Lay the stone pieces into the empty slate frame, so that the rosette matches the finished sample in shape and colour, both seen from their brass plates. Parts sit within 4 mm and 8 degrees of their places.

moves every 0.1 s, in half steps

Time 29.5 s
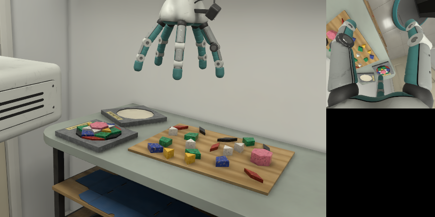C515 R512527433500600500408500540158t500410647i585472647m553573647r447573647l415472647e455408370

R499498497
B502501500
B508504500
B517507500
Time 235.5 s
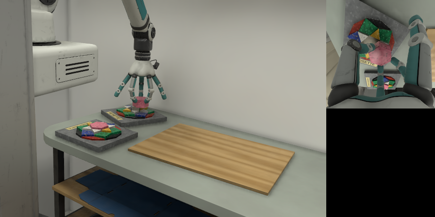C515 R486581570500600499505499400053t500466646i593470644m521528646r479528646l404469642e459457494

R473514524
R490508509
Ri499500500r510489495
R501496496502500501500
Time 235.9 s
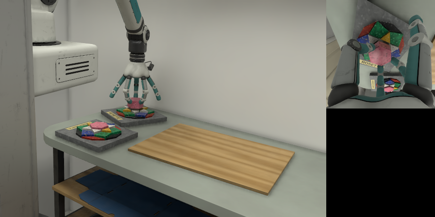C515 R481583575500600499505499400053t500466646i592470644m521528646r479528646l404469642e457460496

R501496496
Ri498501501
R501500498502498501500
R501504498500496500500
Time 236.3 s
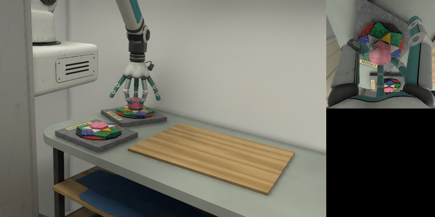C515 R481584575500600500506500400054t500466646i591471645m521528646r479528646l404469642e458460496

R501508496500496500500
R501510498
hold
R501500498
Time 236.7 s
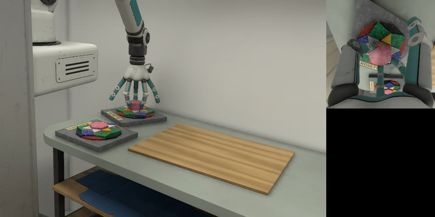C515 R481586575500600500508500400054t500466646i590471645m521528646r479528646l404469642e458462497

hold
hold
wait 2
R504496495
hold
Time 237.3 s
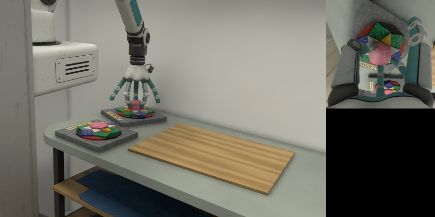C515 R481586575500600500508500400054t500466646i590471645m521528646r479528646l404469642e458462497

hold
hold
R501504498
R501514498t500515494i499500500r511490494
R501514496
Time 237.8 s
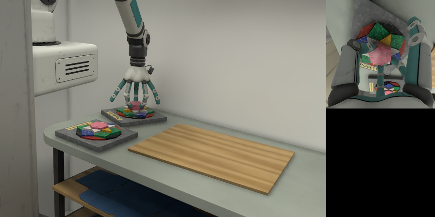C515 R481588575500600500508500400054t500466646i590471645m521528646r479528646l404469642e458463497

R501508496
hold
R501500498t500511496m492492496r507492496
R501500498t500504499m497497499r503497499
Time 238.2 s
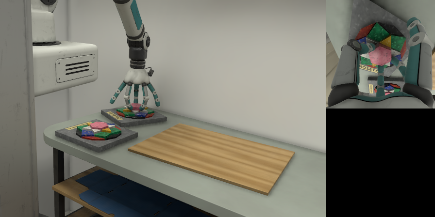C515 R481589575500600500508500400054t500466646i589471645m522528646r480528646l404469642e458464497

Rt500499500m500501500r500501500
hold
Rm500501500r500501500
Rt500499500m500501500r500501500
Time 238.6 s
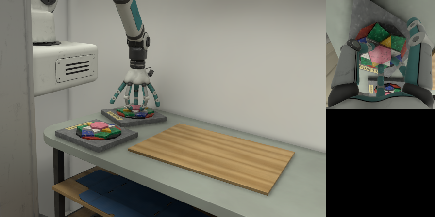C515 R481590575500600500508500400056t500464646i589471645m522529646r479529646l404469642e458464498

Rt500497500m502503500r498503500
Rt500497500
Ri504499498l497499498
Rt500498500i514495492r498501500l491497494
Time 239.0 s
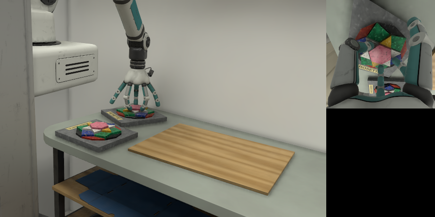C515 R481590575500600500508500400063t500461646i591471644m524532647r477532646l403468642e458464498

R500484496i516495491m500501500r499501500l491497493
R501466496t500498500i515495490m500501500r499501500l492497494
R503440499t500495500i512496491m502504500r497504500l493498494
R503418499t500492500i508497493m504507500r495507500l492498493
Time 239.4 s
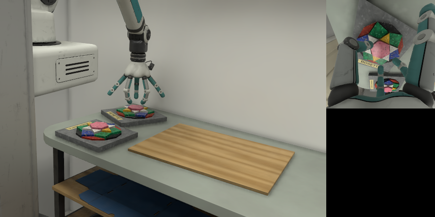C515 R481581575500600500508500400069t500458646i609465633m525534647r475534646l393465634e458460496

R508402497t500489500m506509500r494509500
R518398499t500489500i502499498m507510500r493509500
R534414501t500491500i503499497r495507500l498499498
R548436504
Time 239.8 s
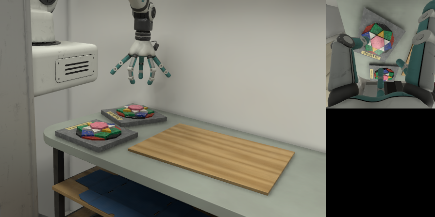C515 R485563576500600500508500400091t500446646i611464631m531543647r469543647l388464630e458449491

R551464503
R540486501r499501500
R524498499
hold
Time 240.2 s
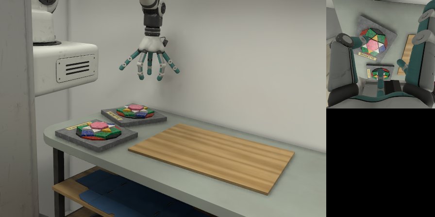C515 R494558577500600500508500400095t500444646i611464631m533545647r468545647l388463630e462451490

hold
hold
hold
hold
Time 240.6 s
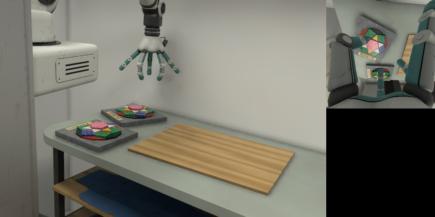C515 R493558577500600500508500400095t500444646i611464631m533545647r467545647l388463630e462451490

hold
hold
hold
hold
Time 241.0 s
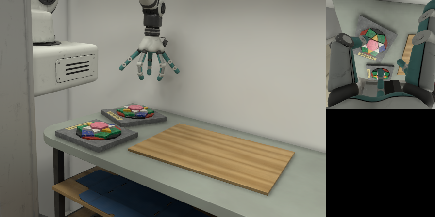C515 R493558577500600500508500400095t500444646i611464631m533545647r467545647l388463630e462451490

done
